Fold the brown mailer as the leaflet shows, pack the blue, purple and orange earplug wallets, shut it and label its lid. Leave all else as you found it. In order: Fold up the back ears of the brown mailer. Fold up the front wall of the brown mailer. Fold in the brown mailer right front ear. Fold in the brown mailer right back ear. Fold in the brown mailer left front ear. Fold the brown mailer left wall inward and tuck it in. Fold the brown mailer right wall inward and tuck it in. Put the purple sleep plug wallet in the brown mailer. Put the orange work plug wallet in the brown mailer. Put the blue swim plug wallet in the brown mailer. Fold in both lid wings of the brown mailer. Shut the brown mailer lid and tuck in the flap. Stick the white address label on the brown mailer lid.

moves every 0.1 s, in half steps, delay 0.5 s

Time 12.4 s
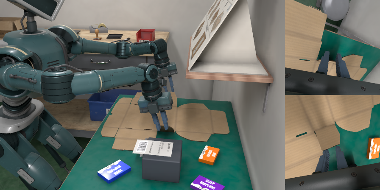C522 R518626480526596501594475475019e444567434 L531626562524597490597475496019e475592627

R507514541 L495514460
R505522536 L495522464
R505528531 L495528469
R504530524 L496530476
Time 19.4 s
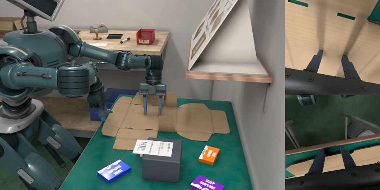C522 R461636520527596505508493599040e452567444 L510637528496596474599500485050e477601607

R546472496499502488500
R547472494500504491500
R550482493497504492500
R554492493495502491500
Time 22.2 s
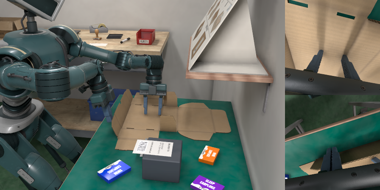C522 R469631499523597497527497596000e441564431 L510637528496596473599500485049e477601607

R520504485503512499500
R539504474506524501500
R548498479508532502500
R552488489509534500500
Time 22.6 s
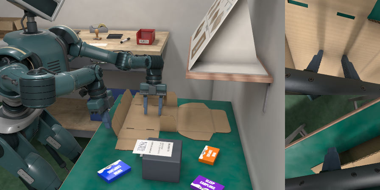C522 R468633493522597497538494592000e433565424 L510637528496596473599500485049e477601607

R553482505509536500500
R551482518508536502500
R545486530508536502500
R536490537509536500500
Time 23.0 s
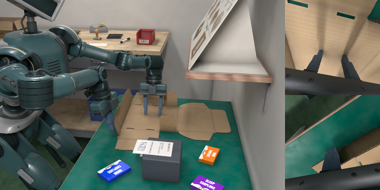C522 R473633489522598497549492587000e432566424 L510637528496596474599500485049e477601607

R525492545509536500500
R514496549508536502500
R505502549508536502500e533492538
R496506545508536502500
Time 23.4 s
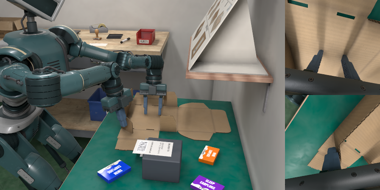C522 R484630491520598497570487570000e436566427 L510637528496596473599500485049e477601607

R488506539506536501500
R484508534506536501500
R480510528509536500500
R476512522508536502500
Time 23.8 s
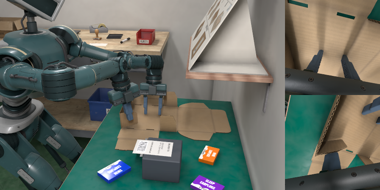C522 R488628501519598498587484547000e444565434 L510637528496596474599500485049e477601607

R482510514508536502500
R490508506506532501500
R495506502506528501500
R501502498504522502500
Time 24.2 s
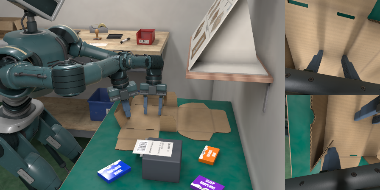C522 R486629509518598497596483521000e450564441 L510637528496596473599500485049e477601607

R513486486502512501500
R525472472
R523470460
R518476453499500502540 L496524500
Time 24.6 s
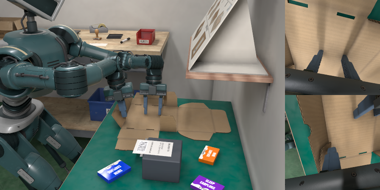C522 R482631512518598498598482495000e451566442 L510637528496596473599500485049e477601607

R515488441500500504540 L495506502
R518502435500500509540 L490488502502502501521
R534508447501500507540 L479482503500500500500
R556506467500500504540e505502504 L466484506498498499500
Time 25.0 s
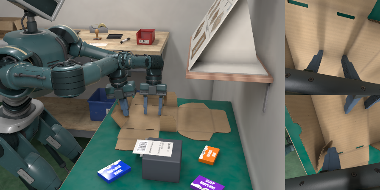C522 R485627508517598498598482487000e449565440 L510637528496596473599500485049e477601607

R569506482501500503540e519502520 L458496509500496500500
R572506488500500500540e522502524 L459506507
R573506491501500498540 L474526503500498500500
R572506492500500500540 L492544503
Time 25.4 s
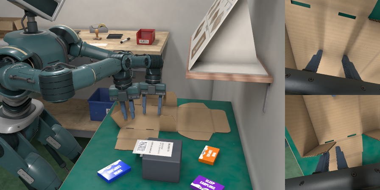C522 R489625495513599498598487487023e443565433 L509635528495597474599501485057e478601607

R574508493500500500540 L499534502
R570508498501500498538 L499532502
R548510521
R523510540
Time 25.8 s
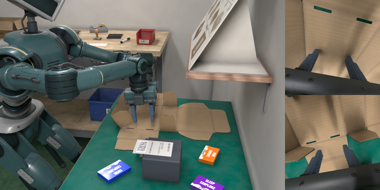C522 R503626491512599499598488487059e446566436 L500635530496597474599500487070e476602611

R510506531498500499500
hold
R502502501
hold
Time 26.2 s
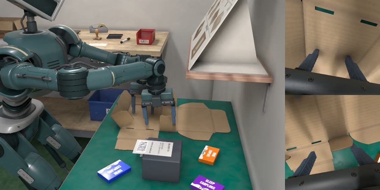C522 R518628490512599499598488487095e452568444 L500637530496596473599500487070e476604612

hold
hold
R493506501501500503500
R483508503500500504500
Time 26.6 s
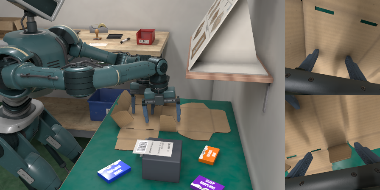C522 R520628495512599498598488487110e455569449 L500637530496596473599500487070e476604612

R481502502500500504500
R481492502501498507500
R476486504503498512500
R473484505503500517500
R471480504503500521500
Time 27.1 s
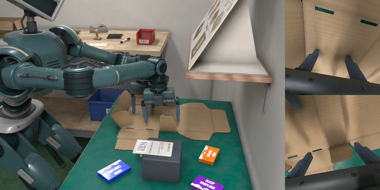C522 R518629495511599499598489487110e455569449 L500637530496596473599500487070e476604612

R469480505501500525500
R471482504502500523500
R476482504502500519500
R477486502502500514500
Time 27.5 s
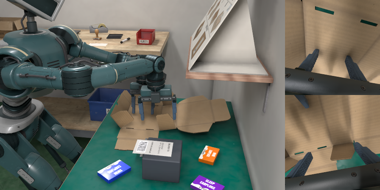C522 R515626496507600500599493487110e454568447 L500637530496596473599500487070e476604612

R477490502501500512500
R477494502500500509500
R477496502500500509500
R477500502500500509500
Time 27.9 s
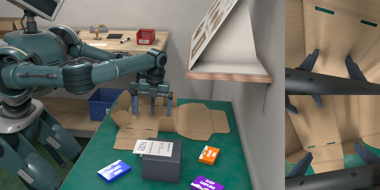C522 R508621497492600501599508487110e455566449 L500637530496596473599500487070e476604612

R477504502501500507500
R477506502501500507500
R477508502501500507500
R476514504500500500500
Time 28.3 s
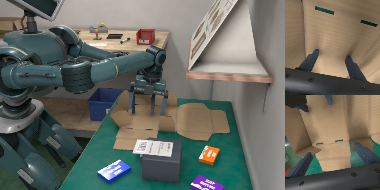C522 R503618498484599502598516487110e455565448 L500637530496596473599500487070e476604612

R479518503500500491500
R491518500499500488500
R507516499499500488490
R514518498
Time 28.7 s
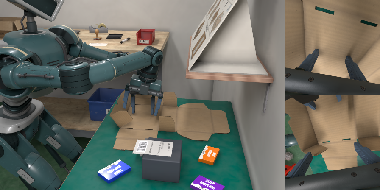C522 R497619498479598503597521487110e454566447 L500637530496596473599500487070e476604612

R517522497498500495482
R514522498499500493500e497500496
R514522498499500488487
R512524497499500484500
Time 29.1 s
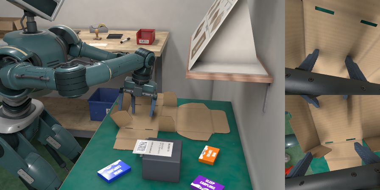C522 R493621499485599502598515487110e451566443 L500637530496596473599500487070e476604612

R512524499498500481490
R504528500498500486500
R498528499499500493487
R496530500
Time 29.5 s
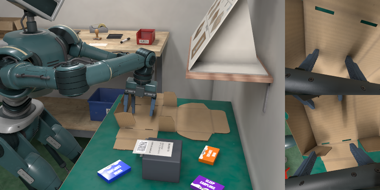C522 R496621498489599502599511487083e452566443 L500637530496596473599500487070e476604612

R497526501500500500496
hold
R503524499501500498507
hold
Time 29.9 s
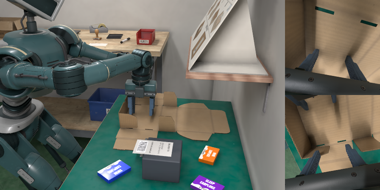C522 R498622498499600500599501487059e450565442 L500637530496596473599500487070e476604612

hold
R498524499
hold
hold
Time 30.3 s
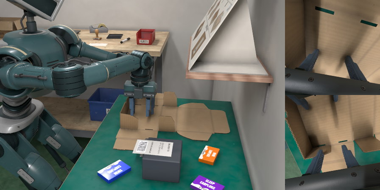C522 R498623498499600500599501487048e450566441 L500637530496596473599500487070e476604612

R500526500
R501528498500500500491
R503530499
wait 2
R511514496500502496510
R511494496498502495540
R514472493498500495540
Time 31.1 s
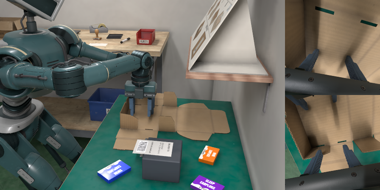C522 R498623498499600501599501487051e450566441 L500637530496596473599500487070e476604612

R525456494501500494540
R549466490500500491540
R567486485498500490532
R575498482498502490500
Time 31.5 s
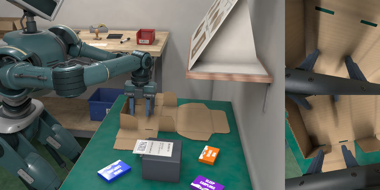C522 R498623498498600500599502487050e450566442 L500637530496596473599500487070e476604612

R572504483500502491500
R552528489500502491500
R528554493
R511564496
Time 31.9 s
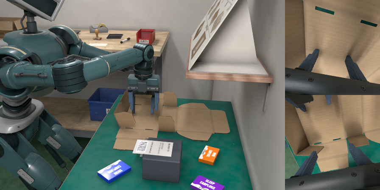C522 R503616497502600500599498487087e451563443 L500637530496596473599500487070e476604612

R501558498
R497536501
hold
hold
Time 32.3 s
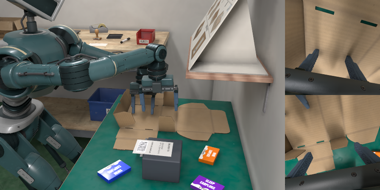C522 R517617493509600499599491486110e454564447 L500637530496596473599500487070e476604612

hold
hold
R503504499
hold
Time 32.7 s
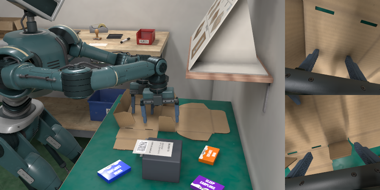C522 R518628493510599498598490486110e454569447 L500637530496596473599500487070e476604612

hold
R494510499
R484514501e491498487
R482504500501500503500e494492490
R480494504501500507500
R476490504501498512500
R473486505502498519500
R471480504502500523500
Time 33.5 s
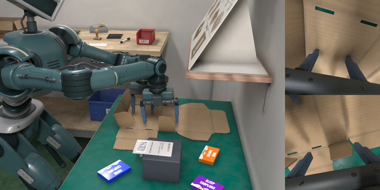C522 R517629493510599499598490486110e454569446 L500637530496596473599500487070e476604612

R468482507503500526500
R468484507504498524500
R468488507503498521500
R468494507500498518500
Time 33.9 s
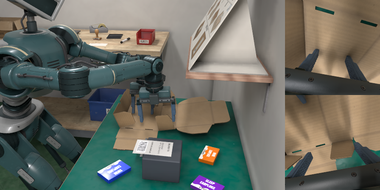C522 R514626493509600499599491486110e453567445 L500637530496596473599500487070e476604612

R468500507501500516500
R468504507502500510500
R471510506500500504500
R472512507
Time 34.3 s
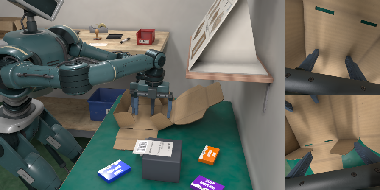C522 R509621494496600501599504485110e453565446 L500637530496596473599500487070e476604612

R475514506
R475518506500498504500
R478522505500498500500
R486528502498500495500
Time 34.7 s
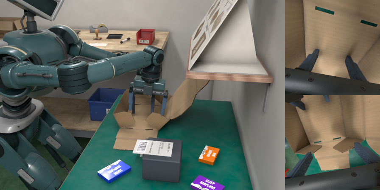C522 R503618495490599502598511485110e452565445 L500637530496596473599500487070e476604612

R495530502499500493485
R500530500
R500532500499498502473
R501532498500500500500
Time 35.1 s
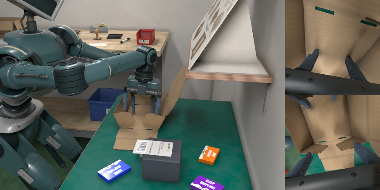C522 R498618497491600501599509485110e451564442 L500637530496596473599500487070e476604612

R500534500500500500479
R498534499500500500500
R496532500500500500484
R496534500
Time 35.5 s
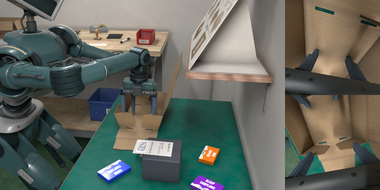C522 R496620497498600501599502485099e449565440 L500637530496596473599500487070e476604612

R496530500498500504490
hold
hold
hold
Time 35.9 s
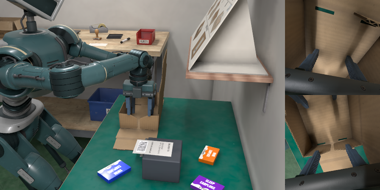C522 R497622497501600500599499485067e449565439 L500637530496596473599500487070e476604612

R503530499502500501504
hold
hold
R503530499499500502500
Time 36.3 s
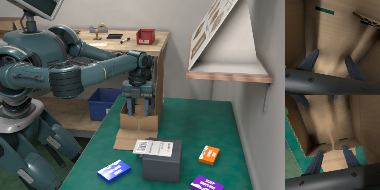C522 R496623497501600500599499485051e449566439 L500637530496596473599500487070e476604612

hold
hold
hold
hold
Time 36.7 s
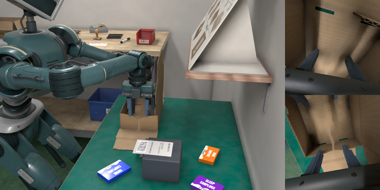C522 R496623497501600501599499485052e449566439 L500637530496596473599500487070e476604612

R503534499 L499496517507500499460
R503536499 L494460535510500498460
L494426541509500495460
L490420544511500496460e510450525
L480438555513500495460e507436541
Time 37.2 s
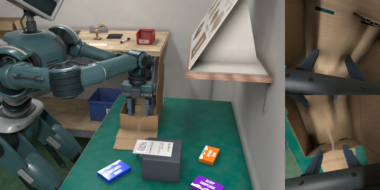C522 R496623497501600500599499485052e449566439 L500637530496596473599500487070e476604612

L467460569515502496460e498432559
L458480575516502499500e488438572
L453494580516500499500e480452570
L451506579516500499500e474470568
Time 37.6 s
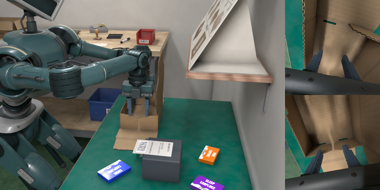C522 R496623497501600500599499485052e449566439 L497626537498598479599499487046e477599615

Re504508502 L456518574514500498500e473474562
L473542551510500498500e476492542
L494562526506500501500e485516522
L523554511e493520510
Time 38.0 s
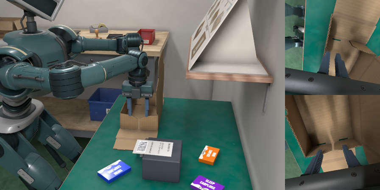C522 R496623497501600500599499485052e449566439 L489618552501599490599497486010e476586627

L546526506
R503536499 L553508496
L551504487
L548504474
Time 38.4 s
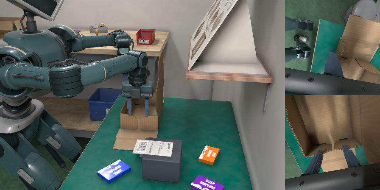C522 R496623497501600500599499485052e449565439 L481623566504600499599496486000e471581640

L544502463
L532502451
L521502446
L509502449
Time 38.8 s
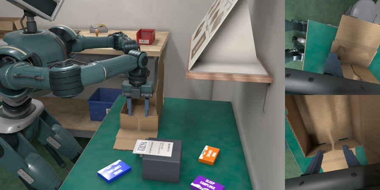C522 R496623497501600500599499485052e449565439 L489628566503600499599497486000e470583640

L497504450
L488504456
L479504461
L473504469
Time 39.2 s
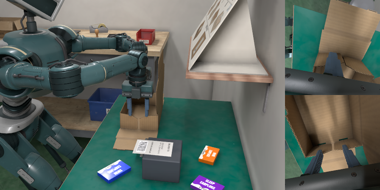C522 R496623497501600500599499485052e449565439 L497628558503600500599497486000e475583631

L469504476
L474504485
L482502491499500502500
L489502495
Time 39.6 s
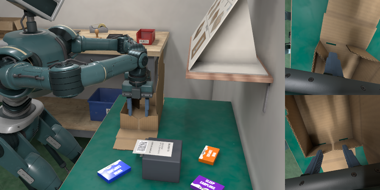C522 R496623497501600500599499485052e449565439 L495628548504600500599496486000e478584622

L496502498
L519502507
L539502516e497492516
L547502531
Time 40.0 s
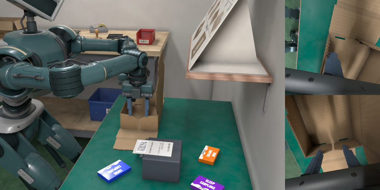C522 R496623497501600500599499485052e449565439 L489628544504600499599496486000e479584619

L540504546
L529506565
L522506579500502500540
L526508585502504501540
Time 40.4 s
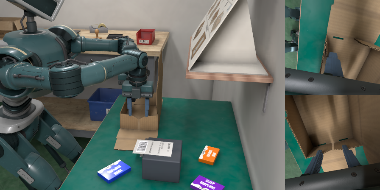C522 R496623497501600500599499486052e449565439 L491628545503600499599497486000e479585619

L536510583503506504540
L544510581502508505540
L544512581500508504540
L536516583501504503540e469496547
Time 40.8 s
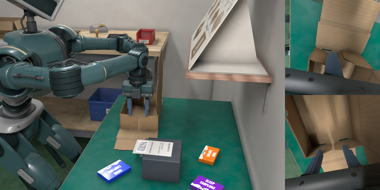C522 R496623497501600500599499486052e449565439 L498629557503600499599497486000e477584627

L527518584502502501539e467496546
L518516575e470494539
L511514561e474496532
L509508533e486502515
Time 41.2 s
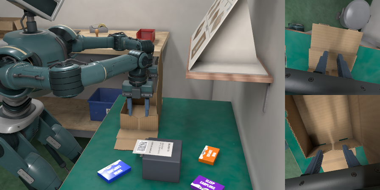C522 R496623497501600500599499486052e449565439 L505630575501600499598499481029e470584640

L505506509e496502505
L503504499
hold
hold
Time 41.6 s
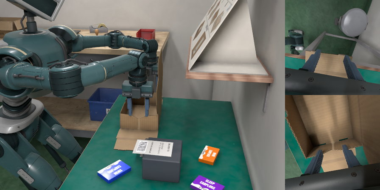C522 R496623497501600500599499486052e449565439 L510633592500600500598500479065e463583650

hold
L504504497
L506504496
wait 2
L503504499
hold
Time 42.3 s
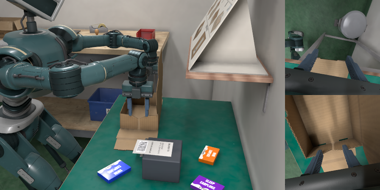C522 R496623497501600500599499486052e449565439 L510634595500600500598500479073e461583652

R501538498499500502508 L501508498501500503500
R501542498 L492518498502496505500
R501548498500500504500 L488526497
L495522493501498503500
L501514489
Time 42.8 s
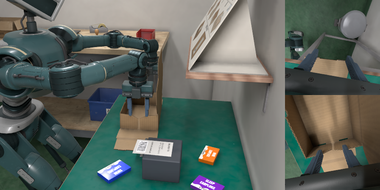C522 R496623497501600500599499486052e449565439 L510634594500600500598500479073e462583652

L503506488
L503504488
hold
L504500491497500496500
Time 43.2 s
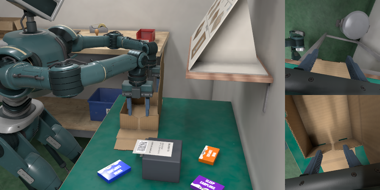C522 R497622497502600500599498486055e449565439 L508637594498600500598502481073e462584651

L504496491495502487500
L503494493495498482500
L502498492496486489500
L501500494497478496500
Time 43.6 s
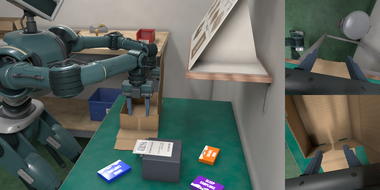C522 R497622497502600500599498486055e449565439 L508638593498600501598502482073e462585651

L501498494496486498500
L502494490495496497500
L501490489497498496500
L502486487503498495500
